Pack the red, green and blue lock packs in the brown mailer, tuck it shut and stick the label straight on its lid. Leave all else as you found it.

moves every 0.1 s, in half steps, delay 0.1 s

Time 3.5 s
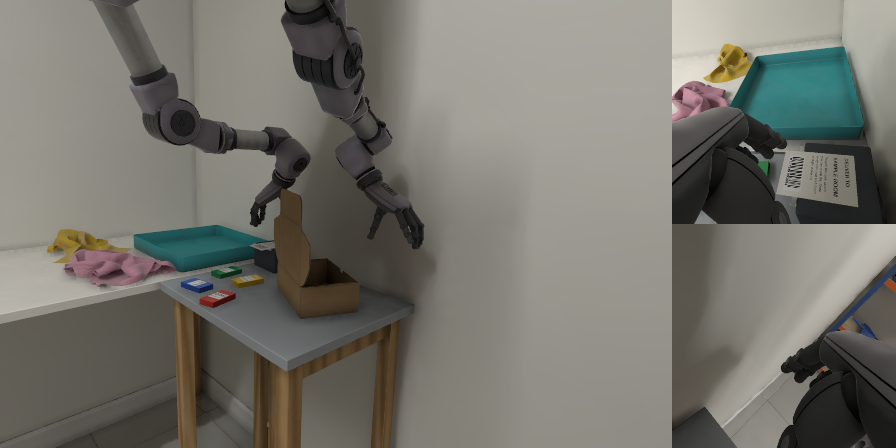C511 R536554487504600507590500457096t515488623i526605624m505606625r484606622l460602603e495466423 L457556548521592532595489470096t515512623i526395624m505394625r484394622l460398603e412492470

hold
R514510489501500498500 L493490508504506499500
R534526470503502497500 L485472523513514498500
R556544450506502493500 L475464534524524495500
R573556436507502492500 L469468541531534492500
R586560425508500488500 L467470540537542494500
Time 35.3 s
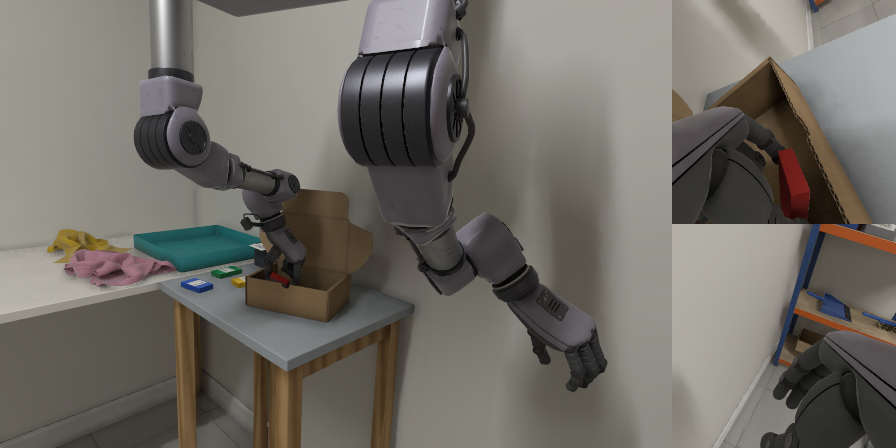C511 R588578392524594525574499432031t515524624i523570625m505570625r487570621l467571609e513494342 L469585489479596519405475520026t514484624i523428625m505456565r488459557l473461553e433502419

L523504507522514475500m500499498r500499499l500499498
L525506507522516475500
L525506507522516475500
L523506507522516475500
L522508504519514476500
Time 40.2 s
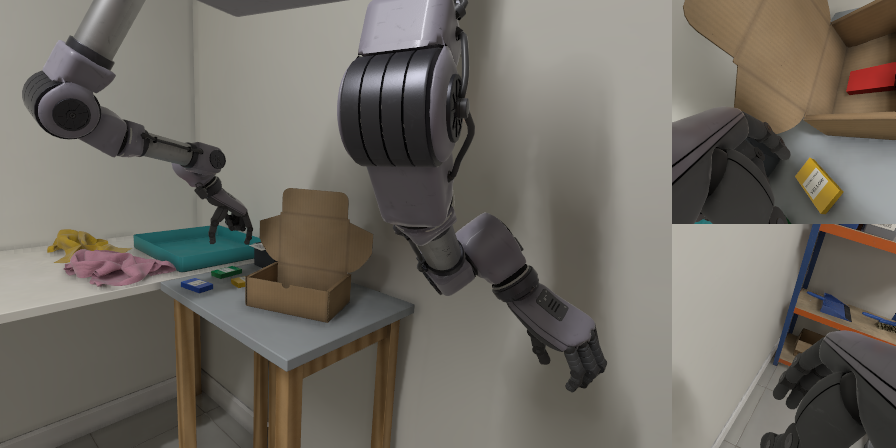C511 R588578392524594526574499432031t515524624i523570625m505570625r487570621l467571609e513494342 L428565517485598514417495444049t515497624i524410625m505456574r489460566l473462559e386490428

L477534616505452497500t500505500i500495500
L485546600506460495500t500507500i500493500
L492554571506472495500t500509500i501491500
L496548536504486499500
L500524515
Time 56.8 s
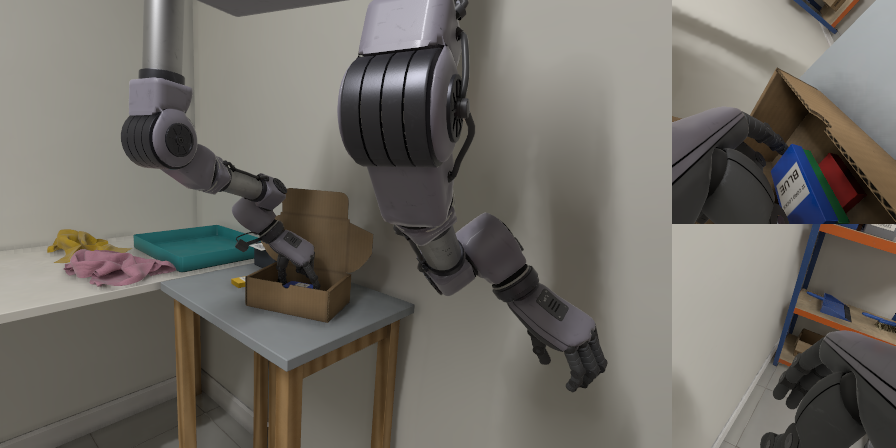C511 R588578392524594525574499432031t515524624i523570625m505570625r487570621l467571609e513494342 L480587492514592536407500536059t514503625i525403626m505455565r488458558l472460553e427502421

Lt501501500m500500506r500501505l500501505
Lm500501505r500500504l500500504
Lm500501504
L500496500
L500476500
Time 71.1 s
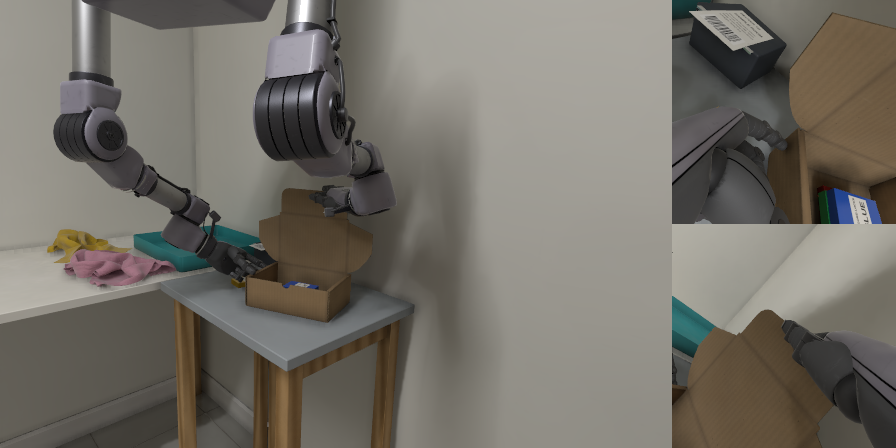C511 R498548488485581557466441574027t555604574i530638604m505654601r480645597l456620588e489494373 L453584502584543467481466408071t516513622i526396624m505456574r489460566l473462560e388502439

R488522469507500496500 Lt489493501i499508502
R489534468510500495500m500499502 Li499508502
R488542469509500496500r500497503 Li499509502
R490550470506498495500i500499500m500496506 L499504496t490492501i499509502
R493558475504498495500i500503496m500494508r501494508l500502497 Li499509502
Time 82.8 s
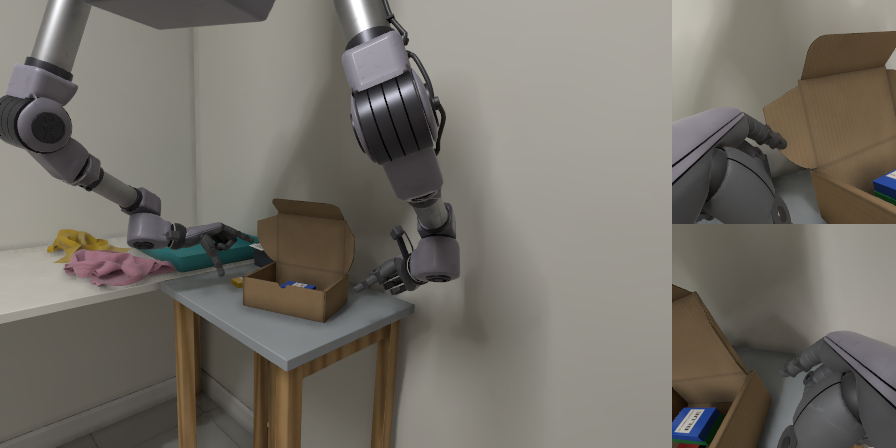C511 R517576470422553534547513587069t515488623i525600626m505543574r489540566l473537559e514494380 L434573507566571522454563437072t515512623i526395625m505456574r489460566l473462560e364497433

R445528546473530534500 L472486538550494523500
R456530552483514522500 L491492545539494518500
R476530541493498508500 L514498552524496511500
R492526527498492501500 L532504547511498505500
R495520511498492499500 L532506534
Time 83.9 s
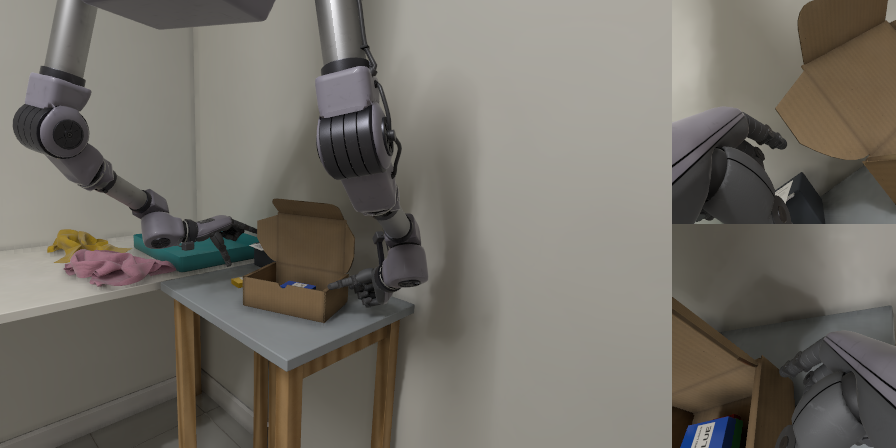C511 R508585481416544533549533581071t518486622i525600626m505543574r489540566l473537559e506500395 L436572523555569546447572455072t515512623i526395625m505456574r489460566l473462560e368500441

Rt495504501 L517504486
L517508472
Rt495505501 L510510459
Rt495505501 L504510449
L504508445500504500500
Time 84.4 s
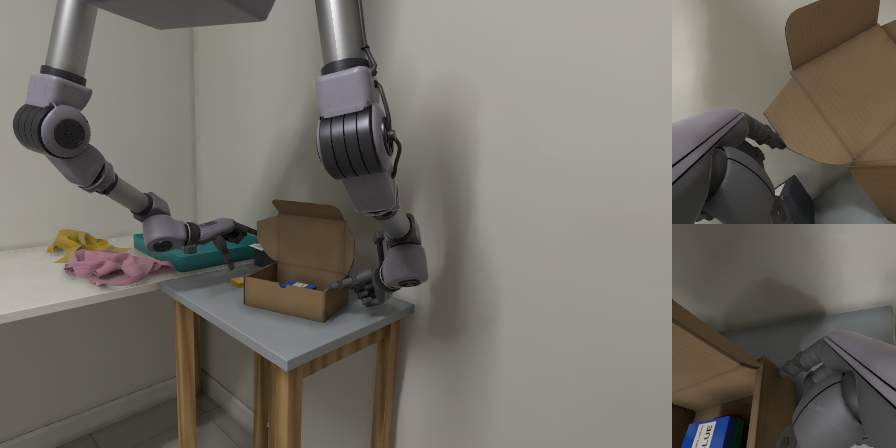C511 R508585481416544533549533581071t516485622i525600626m505543574r489540566l473537559e506500395 L439573516555569546447572455072t515512623i526394624m505456574r489460566l473462560e370499436

Rt495506502 L509506446502516501500i500501500
Rt495507502 L516504453502526501500
L521500464500534500500
L524498474499536502500
Rt495507502 L528498483499528502500
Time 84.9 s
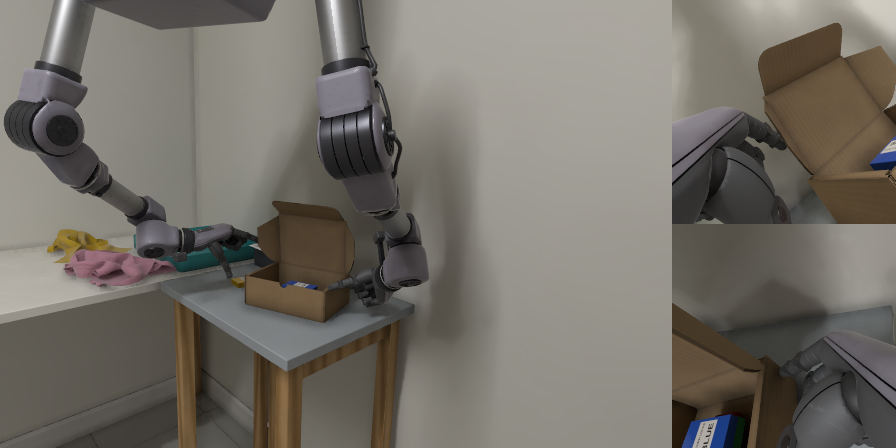C511 R508585481416544533549534581070t515486622i525600626m505543574r489540566l473537559e506500395 L442574504562569537441572464071t515512623i526396625m505456574r489460566l473462560e371499433

L526498489500516500500
Rt495508502 L517498492
Li500498499
Rt496508502
L500500500i500498499
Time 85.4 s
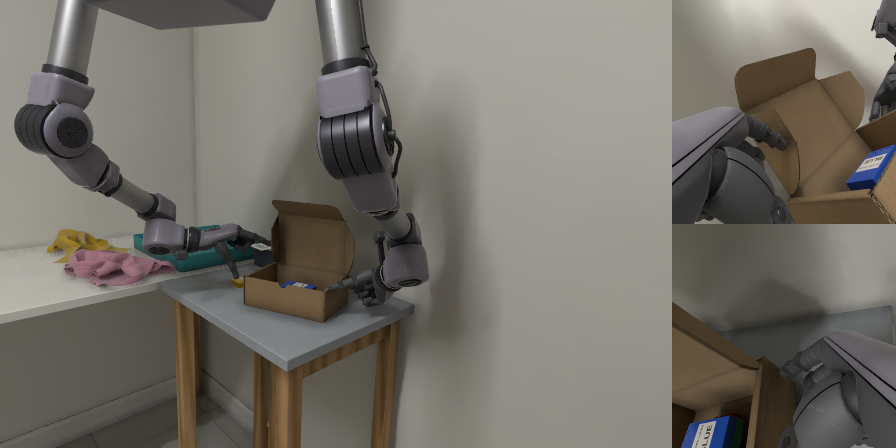C511 R508585481416543532549534581070t515487623i525600626m505543574r489540566l473537559e506500395 L447574501566569528436572473071t515512623i526396624m505456574r489460566l473462560e374500435

Li500499500
Li500501500
Li500503501
Li499504501
Li499505501
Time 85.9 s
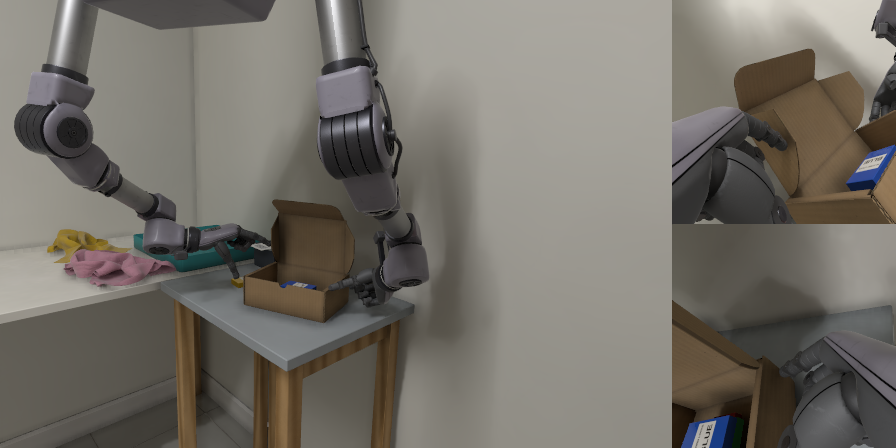C511 R508585481416543532549534581069t515487623i525600626m505543574r489540566l473537559e506500395 L447574501566569528436572473070t515512623i526398625m505456574r489460566l473462560e374500435

Rt497508502 Li499505501
Li499504501
Li499504501
hold
Li500503501
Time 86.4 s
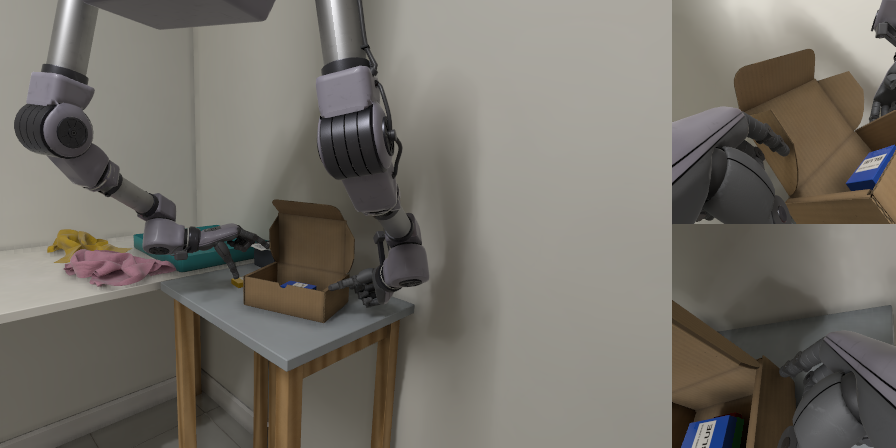C511 R508585481416543532549534581069t515487623i525600626m505543574r489540566l473537559e506500395 L447574501566569528436572473067t515512623i525405626m505456574r489460566l473462560e374500435

Rt497508502
Li500502501
hold
Li500499500
hold
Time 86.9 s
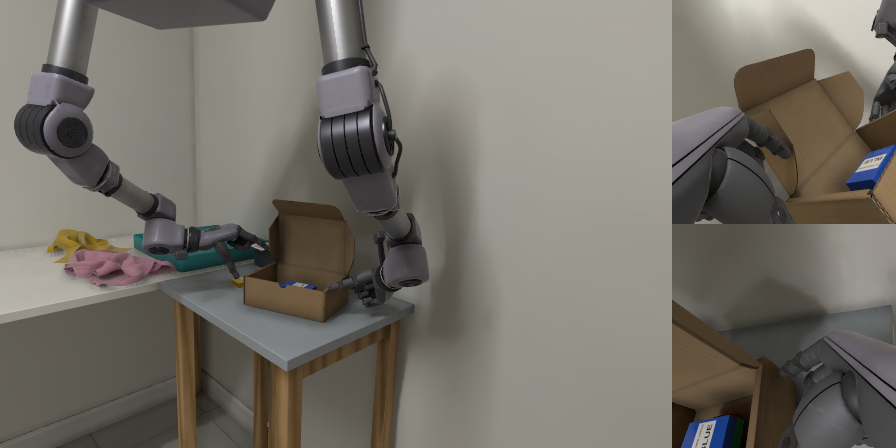C511 R508585481416543532548534581069t515487623i525600626m505543574r489540566l473537559e506500395 L447574501566569528436572473065t515512623i525408628m505456574r489460566l473462560e374500435

Li500498499
Li500497499
Li500496499
hold
Rt497509502
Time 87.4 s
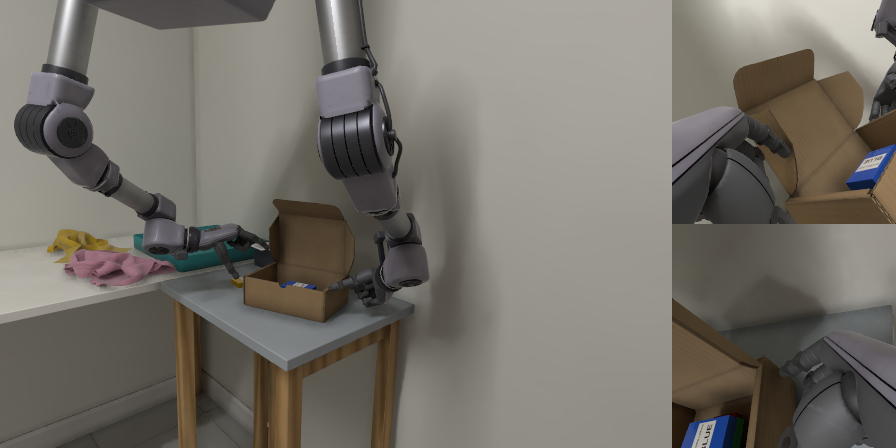C511 R508585481416543532548534581069t515487623i525600626m505543574r489540566l473537559e506500395 L447574501566569528436572473066t515512623i525406627m505456574r489460566l473462560e374500435

R496502499 Li500497499
R498490493502508499500 L488498505500498500500
R500476485502514499500t497511503i500502500 L472498511500494500500
R506464466505516497500t499506502i500504499 L450498513500486500500i500498500
R516458453509510492500t501500501i500501500 L441496516498480499500i500500501
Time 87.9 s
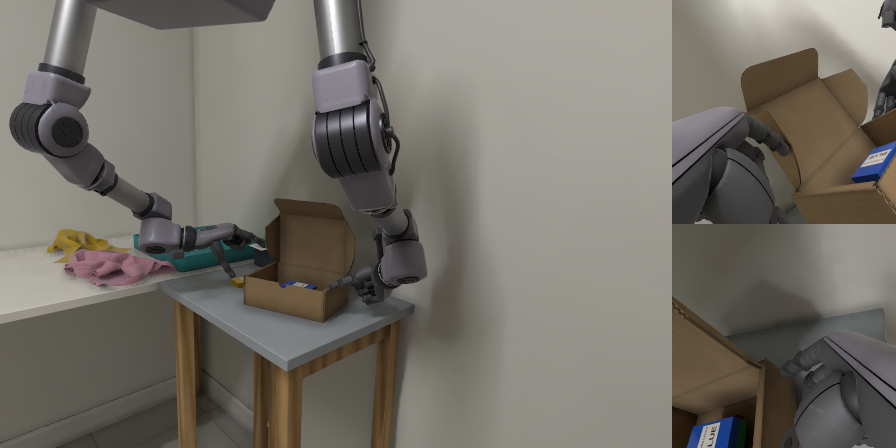C511 R508580478419544539555532577061t512497625i526602626m505543574r489540566l473537559e504498386 L441574503565569532438572469068t515512623i525403626m505456574r489460566l473462560e370499434

R522456469518494482500t503495499 L442488527490482497500
R519454506529478473500t503496499 L450478544480486490500i500496499
R518452532537470465500t502499499i500496500 L466462561469494485500i501493498
R517452534540468462500t501503501i500496501m500500499r500500499 L480454563462500481500i501493498
R518450530542470462500t500500499i500501500m500501500 L495448561462502481500
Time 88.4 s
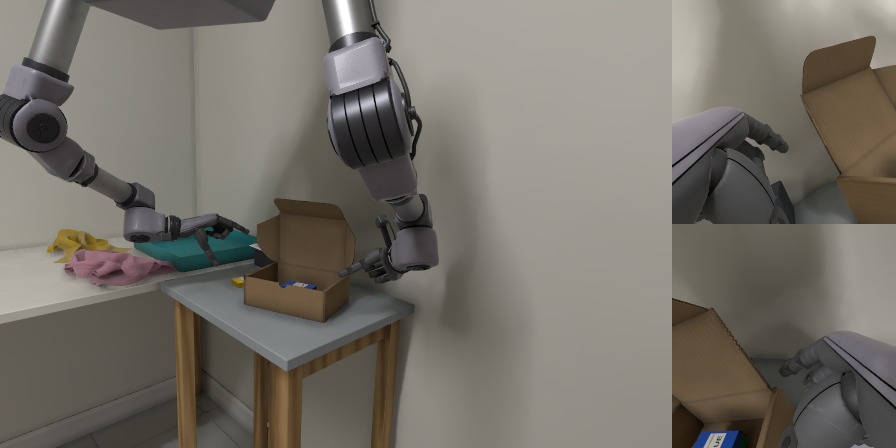C511 R513570477424553538546502589062t515494624i525599626m505543574r489540566l473537559e510495380 L431567513567569525447569451070t515512623i526398625m505456574r489460566l473462560e360497437

R520448531542474462500t500503500i500499500 L508446559461504482500
R522446533545476461500t500505499i500495499 L525446557461506484500i500499500
R522446533545478461500t500505500i499491500r500500501 L537450550461508484500
R524444532545480461500t500507500i499490500m500499500 L552454542459502484500
R522442531545482459500t500506500i499490500 L565460536454494485500
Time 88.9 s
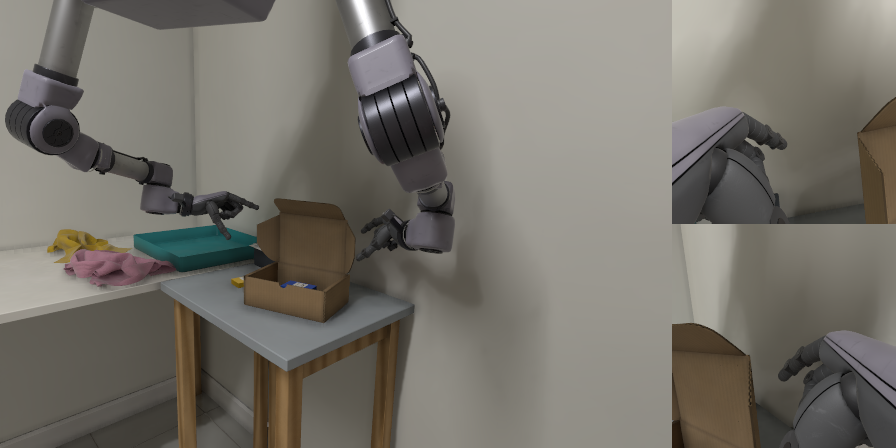C511 R519556486436562545517455587054t515500624i525593626m505544574r489540566l473537559e520493382 L436554527578563497453555431071t515512623i526395625m505456574r489460566l473462560e360498447

R499454531539488466500i500496500 L577474516462488487500
R472472531532492476500t500505500i500497500 L582488497474488490500
R456490514518496487500t500501500i500500499 L562500474485492494500
R452500499t500506500i500493499m500500499r500500499 L540504462
R451504490t500501500i500499500m500501500 L529504456
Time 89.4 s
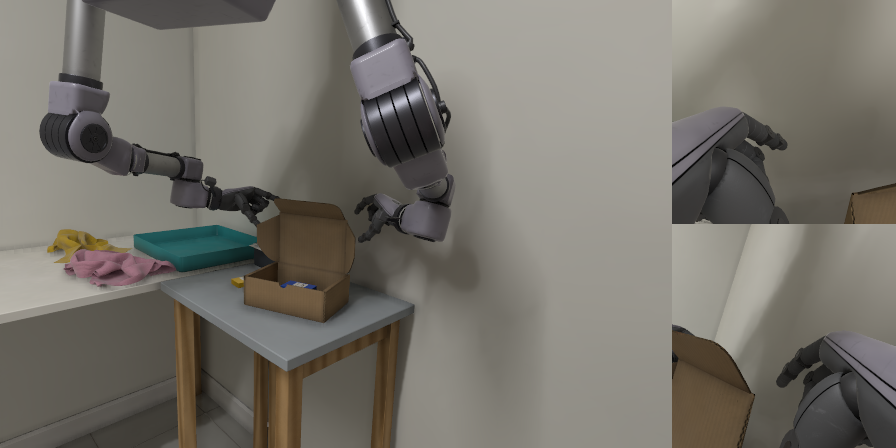C511 R515547493447562557496431572043t515506624i524585625m505543574r489540566l473537559e520493385 L455549527584553489464539416071t515512623i526396625m505456574r489460566l473462560e377502445

R450502494t500503500i500496500 L530502463
R454504493506498500500t500501500i500502500 L527506466496500501500
R460508486513496498500i500501500 L519514470489496501500
R469516472524492495500m500499500r500500501 L504526472479492502500
R475522457534490491500 L489538472468490503500t501500500
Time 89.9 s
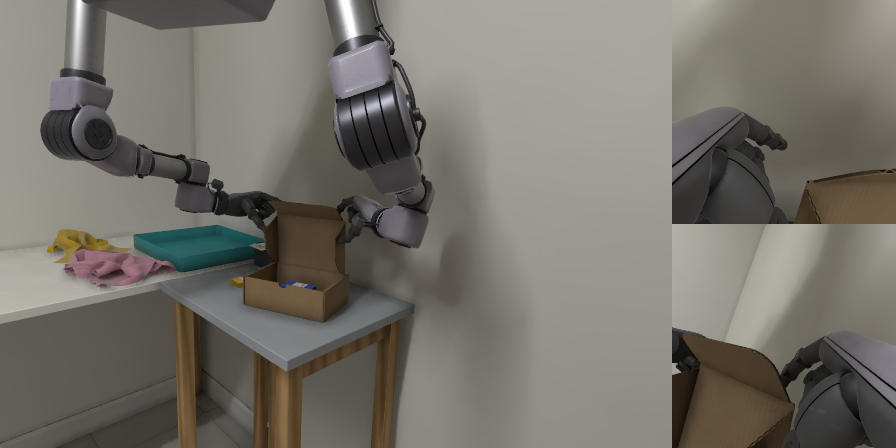C511 R503549490447559560494426567040t514509624i524584625m505544574r489540566l473537559e512495382 L461551517584553487465534413071t514512623i526396625m505456574r489460566l473462560e384501436

R478526454538490490500t502501500 L481544474464488502500
R482528455541488489500 L481550474464488502500t502500500
R483532460539488486500 L482552476463488504500
R486536463537488486500i500498500 L485552479463488504500
R487538465534488483500i500498500 L484554483466488503500
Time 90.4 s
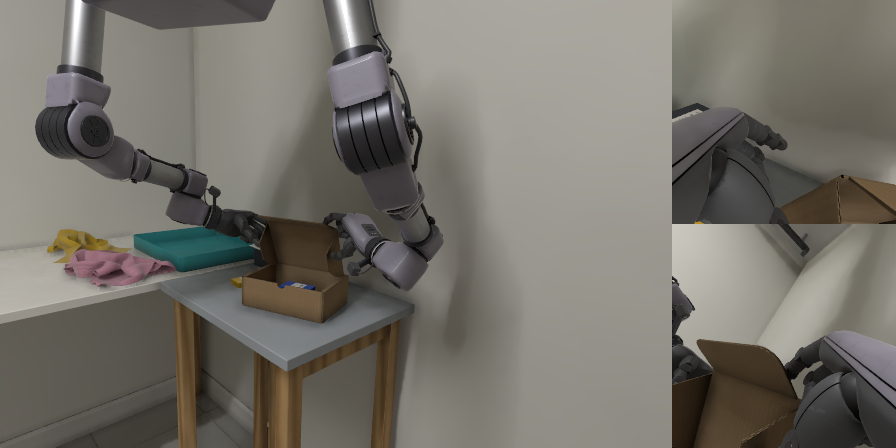C511 R498555479446542573479409537040t515510624i524586625m505543574r489540566l473537559e511497388 L456563510584550479474503403071t515512623i526396625m505456574r489460566l473462560e385500431

R488538469531488480500t500504500i499494500m500500499r500500499 L483552487468488503500t501499500
R491534472525488480500t500509500i499488500m500500497r500500497l500501498 L484546489472490504500t501497501
R495528480518490482500t501515499i499483499l500500497 L488536492479492502500t501496501
R499518489510494488500t501512499m500500497r500500497 L491524495487496502500
Rt501506499i499490499m500500497r500500497l500500498
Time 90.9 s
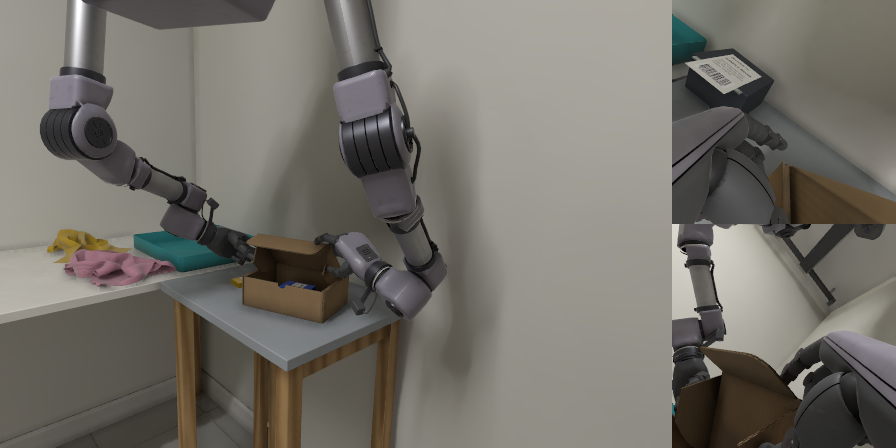C511 R496563472445532577463408512030t515518624i524581626m505543572r489540564l473537557e514499402 L452575507586545474483478404069t516510623i526396625m505456574r489460566l473462560e386501433

Rt501500500i500496500m500500497r500500497l500500498 Lt501499500
Rt501498501i500497500m500500497r500500497l500500498
Rt500496501i500499500m500500497r500501498l500501498
Ri500499500m500501498
Rt500496500i500501500m500501500r500501500l500501500
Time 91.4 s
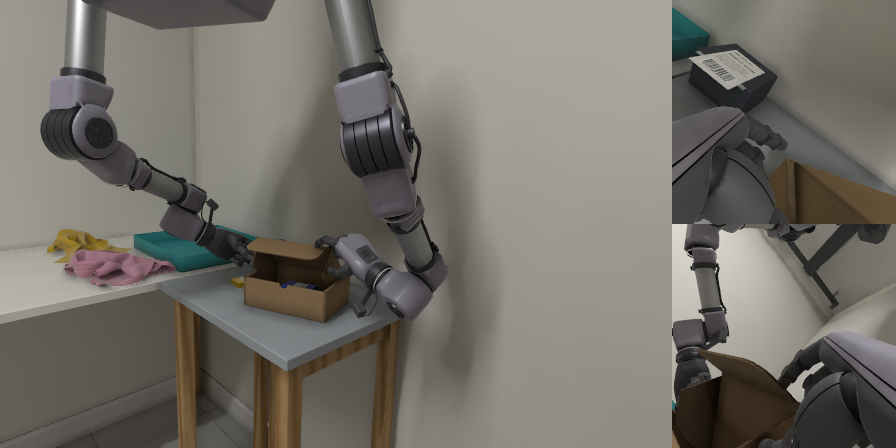C511 R496563471445532577462408511029t515517624i523580626m505543567r489540560l473538554e514499403 L452576507585546474483477404068t516509623i526396625m505456574r489460566l473462560e385501434

R499502502500500500500m500500502r500500502l500500501 L502500501
Rt501497500m500500503l500500502
Rm500500503r500500503l500500502 L502500501
Rm500500503r500500502l500500502
Rr500500502
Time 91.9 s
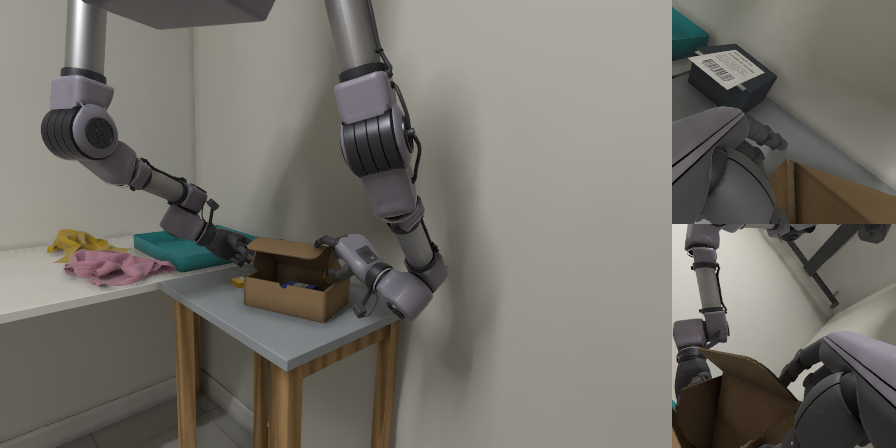C511 R496564472445532577462408511034t515514624i524582626m505544570r489541562l473538556e514499404 L452576507585546474482477404068t516509623i526396625m505456574r489460566l473462560e386501434

Ri500499500l500500502
Rt500499500m500500501
Rr500500501 Lt500499500
Ri500499500
Rm500500501
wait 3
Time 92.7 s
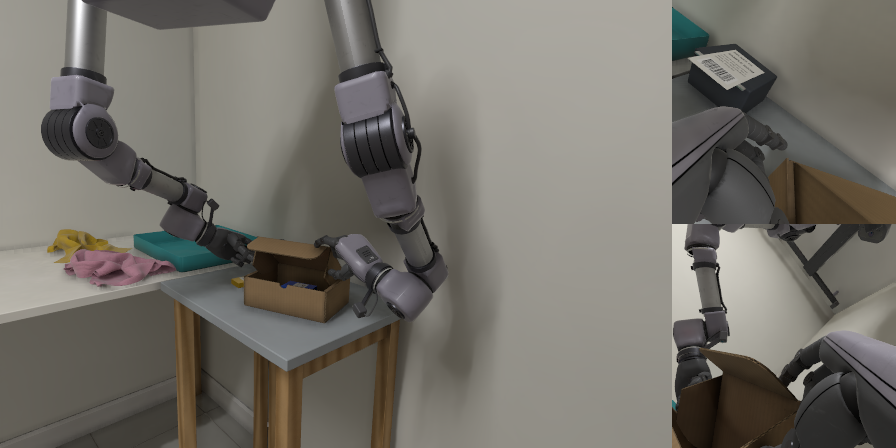C511 R496564472445533577462408511035t514513624i524582626m505544573r489541564l473538558e514499404 L452576507585546474483477404067t516508623i526396625m505456574r489460566l473462560e386501434

Ri500499500
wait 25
L500522487489502501500
L498544479480504503500
L501546484485506502500
L504536493494506500500
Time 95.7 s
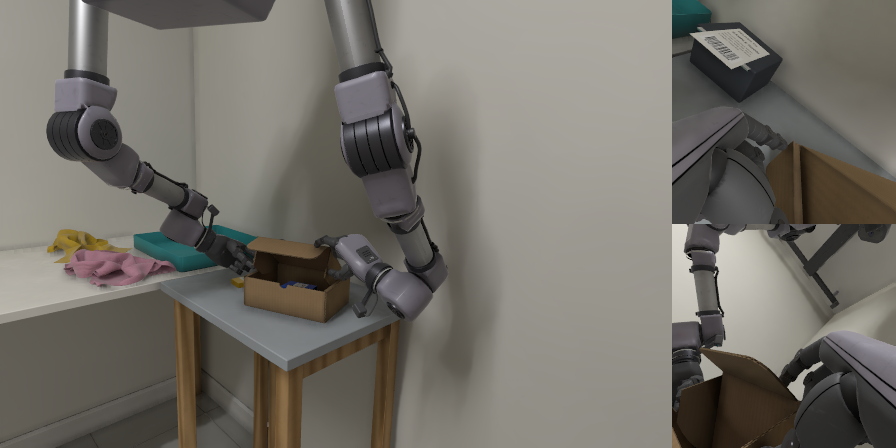C511 R496564472445533577462408511035t514512624i524582626m505544573r489541564l473538558e514499404 L452581504584544468481469407067t516508623i526396625m505456574r489460566l473462560e386501436

L504520499t500501500
L502508501499502502500t498499500
Lt495498500
Lt494497500
Lt493497500
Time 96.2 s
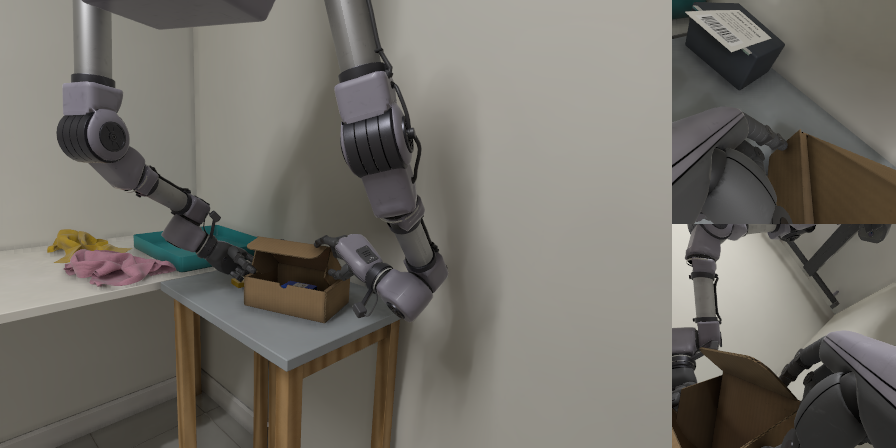C511 R496564472445533577462408511036t514512624i524582626m505544573r489541564l473538558e514499404 L452585504583543465478466408069t519510623i526396625m505456574r489460566l473462560e387502441

hold
Lt492496501
hold
Lt491496501
Lt491496500i500498499
hold
Lt491495500
Lt490495500
L499504496i500496499
hold
Lt489496500
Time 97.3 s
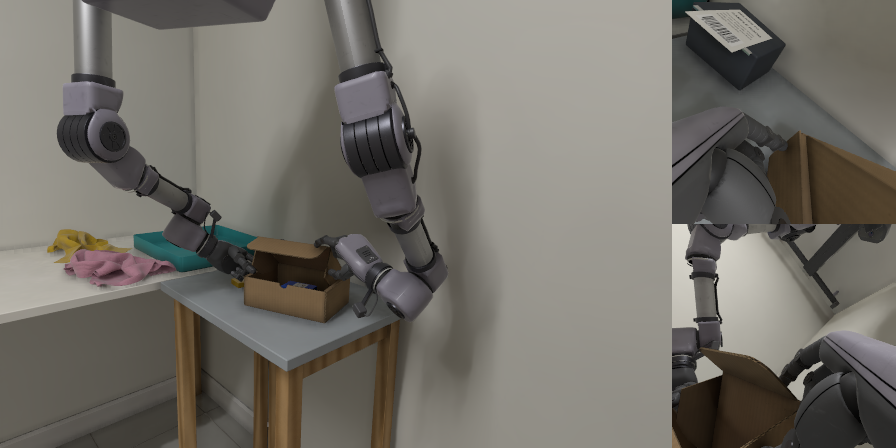C511 R496564472445533577462408511036t514512624i524582626m505544573r489541564l473538558e514499404 L453584504583543465479466409070t517511623i526395625m505456574r489460566l473462560e387502441

Li500499500
Li500501501
Lt489495500
hold
hold
Li500501501
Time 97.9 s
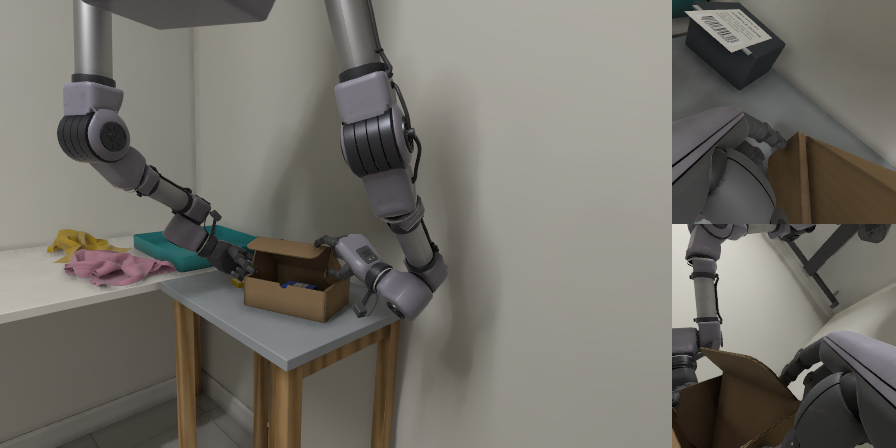C511 R496564472445533577462408511036t514512624i524582626m505544573r489541564l473538558e514499404 L453584504583543464479465409071t516511623i526394624m505456574r489460566l473462560e388502441

R498500499498500499500i500499500l500499500 Lt489495500
R501496498488502492500t501499500i500501500r500499501l500499501
R503492497474502482500t501498500m500500501 Li500501500
R504486493463504477500t500494500i500503500r500500502l500500501 Lt489495500
R506482495455506474500t500498500i500499500m500500501r500500501 Lt488495500
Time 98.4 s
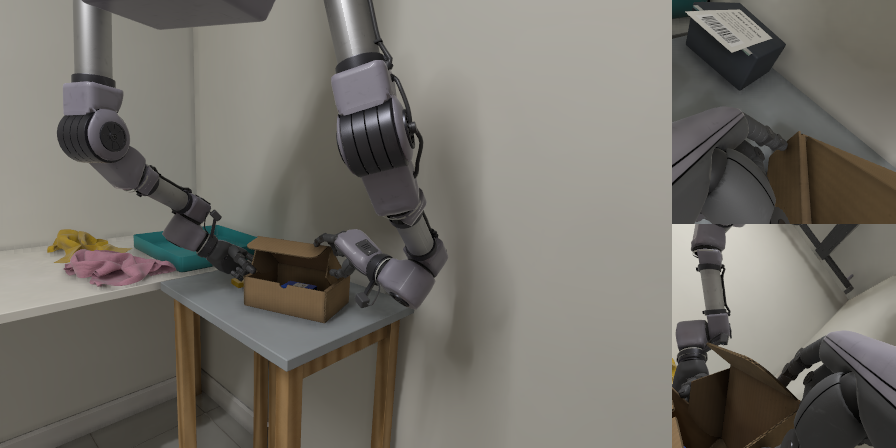C511 R497563471449547572454414523038t515511624i524584626m505544573r489540565l473537559e513498393 L453584504583543464479465409070t516511623i526397625m505456574r489460566l473462560e388502441

R503478497448504477500t500496500i500502500m500500501
R501476502445502482500t500499500 Li500497499
R502478509443500490500t500496500i500504500
R500478515438498497500t500499500i500502500 Li500496499
R501480517435496500500t500496500i500504500 L500506494506502500500
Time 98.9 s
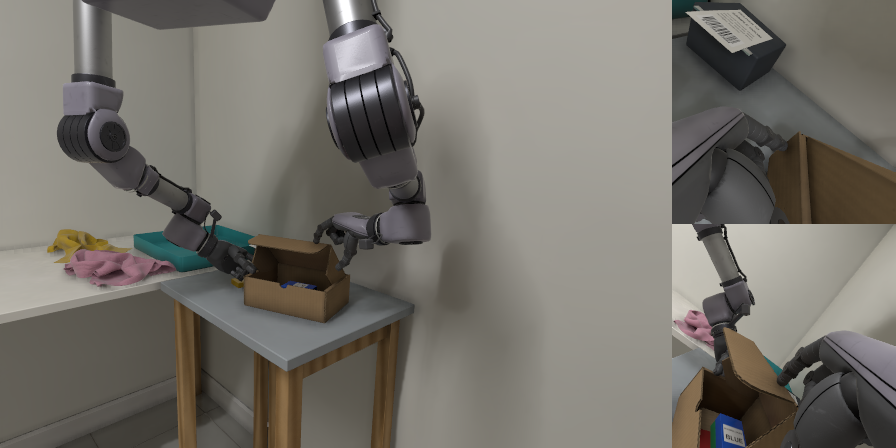C511 R498559471459584535443447562045t515506624i524589626m505544574r489540566l473538559e508493375 L453584504583543465479465409070t516512623i526396625m505456574r489460566l473462560e388502441

R502482515435496502500t500499500i500502500 Li500497499
R500486515434498504500t500497500i500503500
R498488514432500505500i500502500
R496494513435504508500
R495498509438510511500 L498506493i500501500
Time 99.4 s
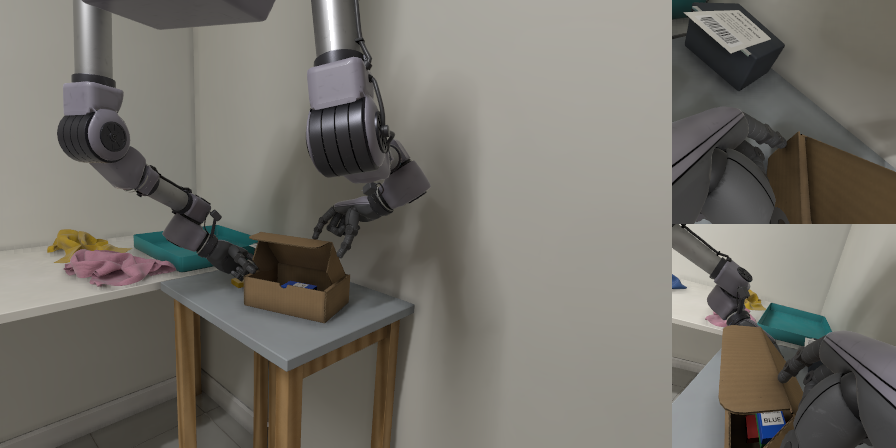C511 R498555473456589487443483580049t515503624i525592626m505544574r489540566l473538559e503499388 L453584504583543464478466409072t516512623i526393624m505456574r489460566l473462560e388502441

R493502508437516515500i500499500 Li500502501
R491506508439520518500t500499500i500499500 Lt488494499
R486506506448522514500
R478506504460526507500
R460508501485528496500t500498500i500501500
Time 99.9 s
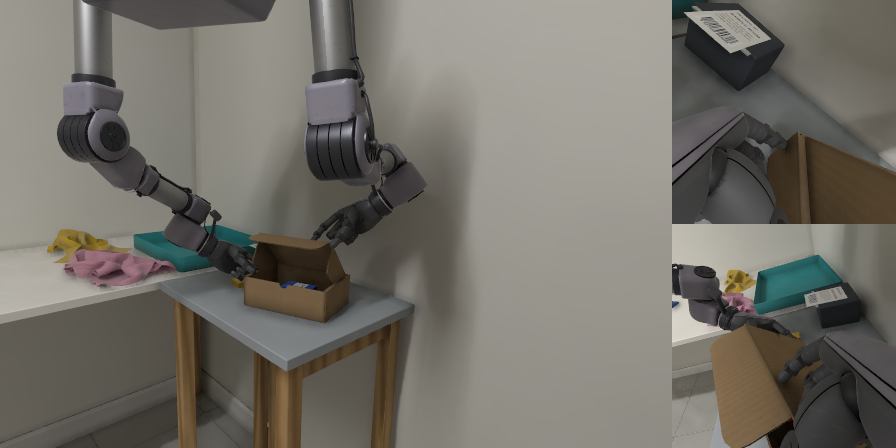C511 R494555475438564455460523589050t515502624i525591625m505544574r489540566l473538559e500502405 L453584504583543464478466409071t516511622i526394624m505456574r489460566l473462560e387502441

R442510498516530482500 Lt488494500
R440510497539526474500 Li500502501
R451512496550520473500
R468512497553510474500 Li500501500
R483512495555502474500t500501500i500499501
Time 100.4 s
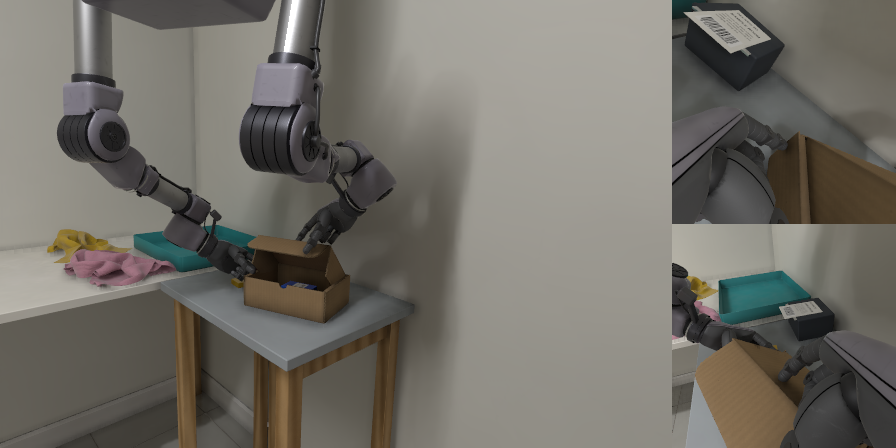C511 R482558476444582487481503598053t515500624i525593625m505544574r489540566l473538559e481500392 L453584504583543464478466409071t515512622i526396625m505456574r489460566l473462560e387502441

R493512496553496476500
R497512497552494473500t500502500 Lt487494500i500497499
R496514499550494471500t500503500
R496514499550494471500t500507501i500495500m500500498r500500498l500500499 Li500496499
R496512501548494470500m500500497r500500497l500500497
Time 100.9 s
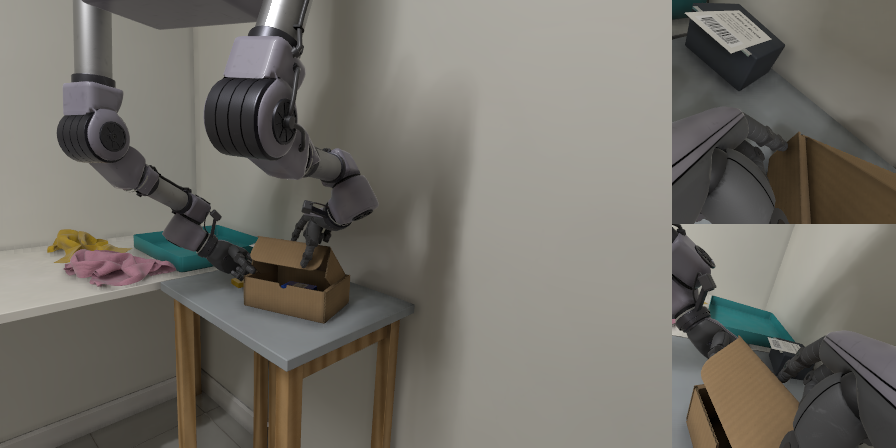C511 R481561477468590529472461588053t516500624i525592626m505544574r489540566l473538559e473494377 L453584504583543465479466409070t515512622i526396625m505456574r489460566l473462560e387502441

R496514501547494468500m500500497 Li500497499
R496514501542494471500t499506500i500496500m500500497r500500497
R496512499534494475500m500500497r500500497l500500498 Li500501500
R498508499523496484500t498504500i500498500m500500497l500501498 Li500501500
Rt498502500i500499500r500501499
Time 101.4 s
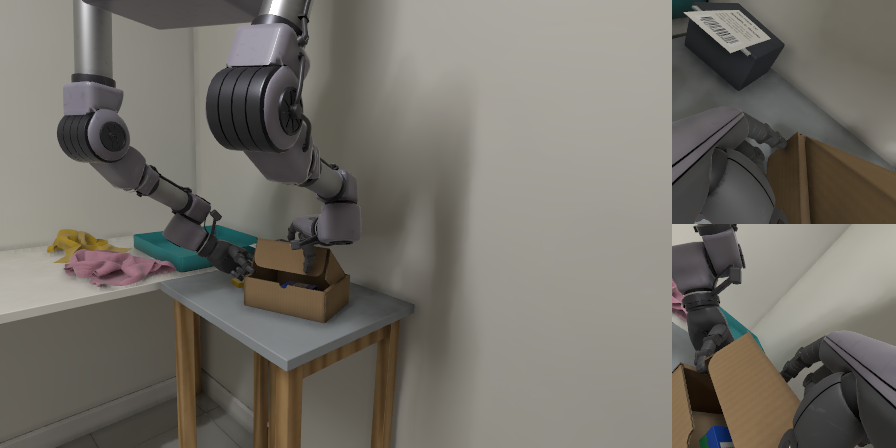C511 R481563478485582555458444572048t517503625i524589626m505544569r489540561l473538556e476492373 L453584504583543464478466409071t515511622i526394624m505456574r489460566l473462560e387502441

R498504499503498497500t498501500i500501500l500501500 Lt488494500
Rt498500500m500500501r500501501l500500501 Li500501501
Rm500500502r500500502l500500502
Rt499500500m500500503 Li500502501
Rr500499502
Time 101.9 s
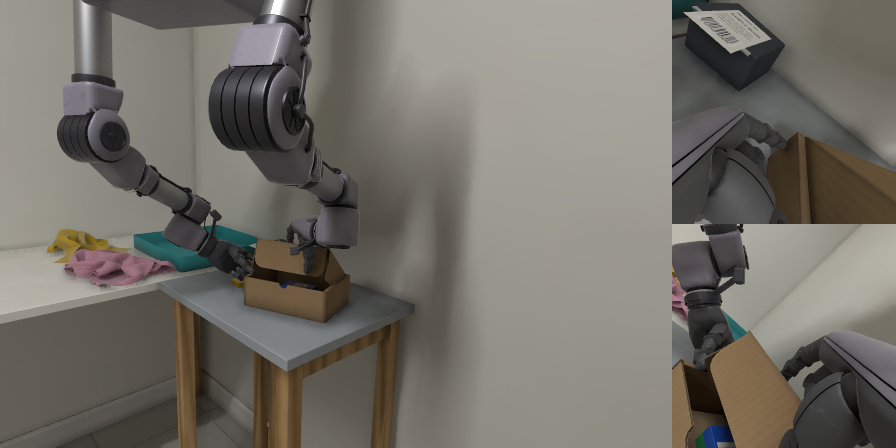C511 R481564478486581557457443570049t516503625i525592626m505544570r489541562l473538556e477492373 L453584504583543464478466409072t515512622i526394624m505456574r489460566l473462560e387502441

Rt499499500m500500502l500499501
Ri500500501l500499501
Rr500500501
Rt499500500i500499500l500500501
Rt499501500i500497500
Rt499505500i500494500m500500499r500500499l500500499
Rm500500497r500500497l500500498
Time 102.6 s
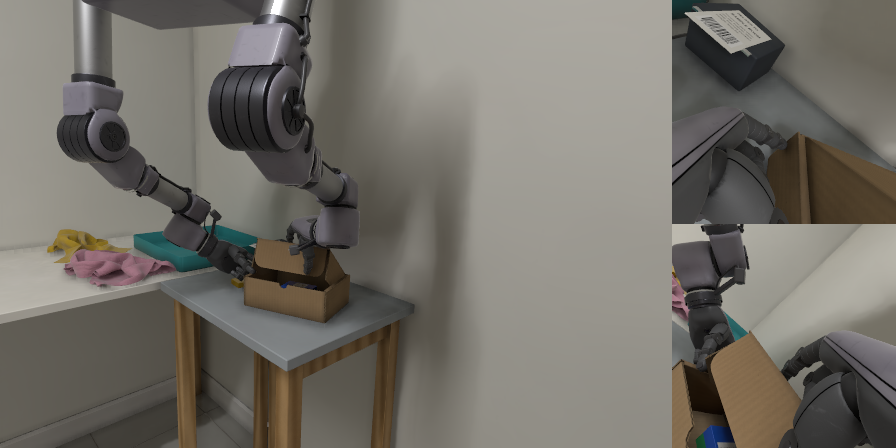C511 R481564478486581557457443570051t516502625i525593626m505544572r489540564l473538558e476492373 L453584504583543464479466409071t515511623i526395625m505456574r489460566l473462560e387502441

hold
Rm500500497r500500497l500500498
Rt499502500i500496500r500501498l500501498 Lt489495499
Rt499501500i500497500r500501500l500501499
Ri500498500m500500501l500500501
Rt499500500m500500502r500500502
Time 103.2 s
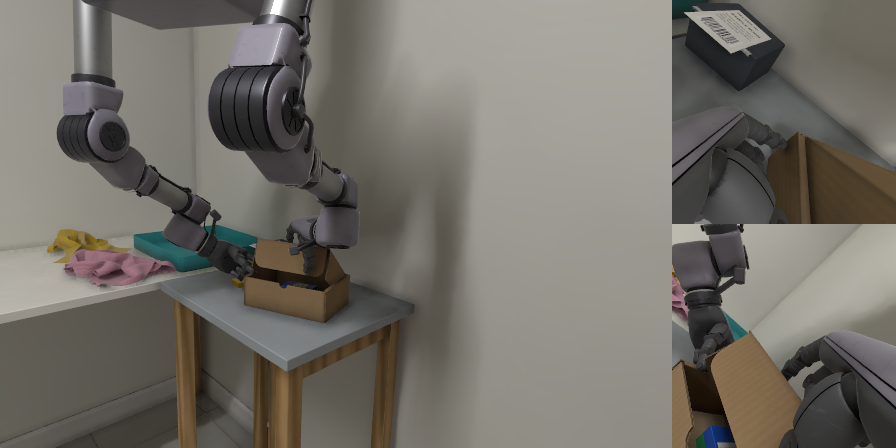C511 R481564478486581557457443570049t516503624i525592626m505544568r488541560l473538555e476492373 L453584504583543464479466409071t515511622i526395625m505456574r489460566l473462560e387502441

Ri500499500
Rm500500502r500499502l500500501 Li500502500
Rm500500502l500500501
Rt499499500r500500502
Rl500500501
Rm500500501r500500501l500500501
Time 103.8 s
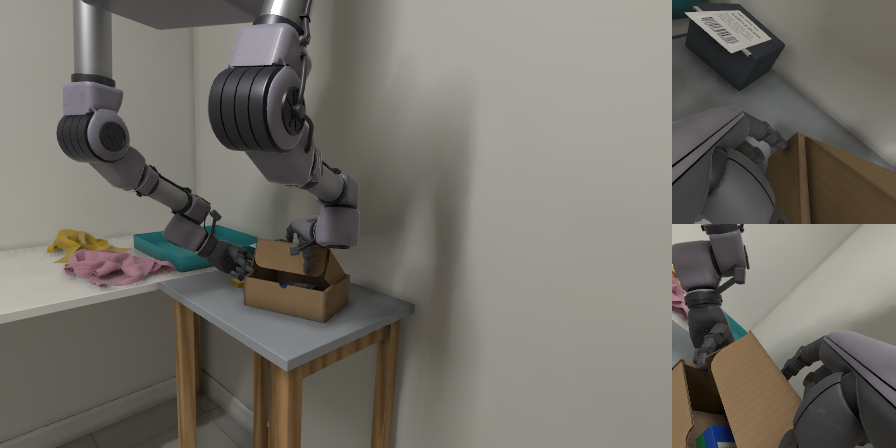C511 R481564478486581557457443570050t517503624i525593625m505544571r489541564l473538557e476492373 L453584504583543465479466409070t515511622i526396624m505456574r489460566l473462560e387502441

hold
R501504498502498499500 Li500503501
R499510498506494493500 Lt489495500i500505501
R495518494510490486500 Li499506502
R491528489512486481500l500500501 Li499507502
R489532486508484479500 Li499508502
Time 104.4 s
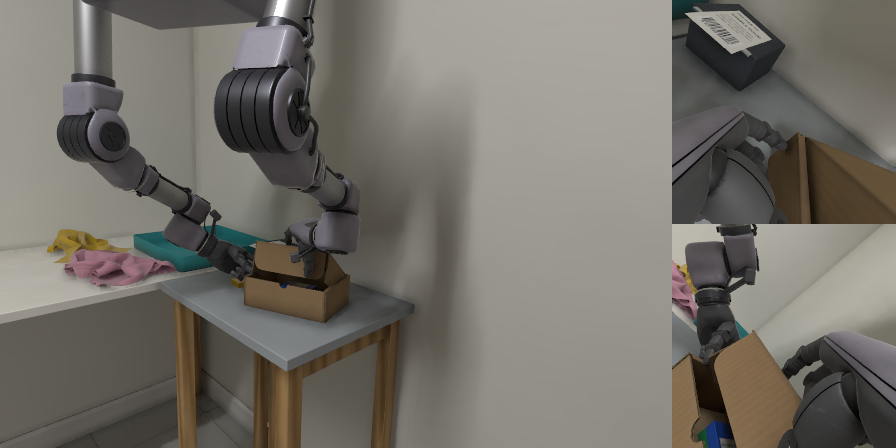C511 R480566478489578561450442565052t517502624i525594625m505544572r489540564l473538558e478493373 L453584504583543465479466408070t515512622i526397625m505456574r489460566l473462560e387502441

R490530483491486489500m500500501 Li499509502
R496522486475490501500r500500501 Li499509502
R509506492464494515500 Lt489494500i499508502
R511506491460498522500 L498504493i499508502
R513508491460500524500 L493494496504498499500
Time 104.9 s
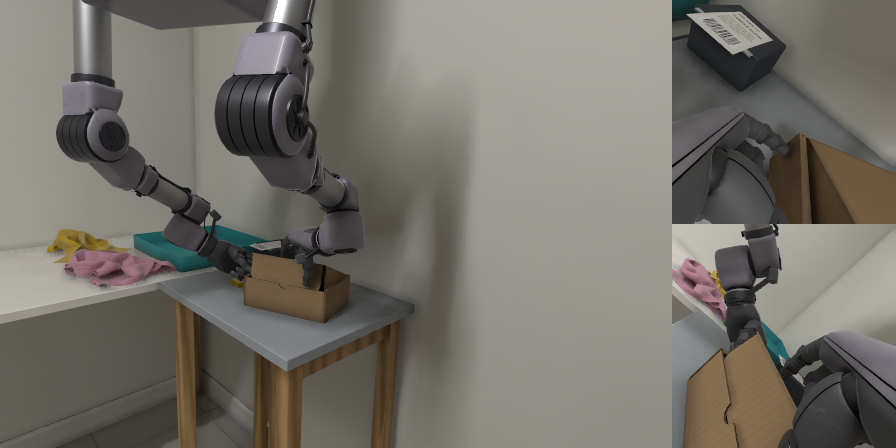C511 R480571475483587546445452569053t517502624i525595625m505544573r489540565l473538559e477494376 L453584504583543465479466408068t515512622i525402626m505456574r489460566l473462560e387502441

R507514490464500525500 L484480497504494499500
R501522488470502525500t499499500m500500501r500500501l500500501 L471464498504494501500
R497530489476504524500i499494501 L461450499504494501500t496498500i501491498
R496532491484504518500m500500501 L452440499502494499500t507504501i501487497
R498532491490502512500i499493501 L451442498501494498500t509506501i501488497
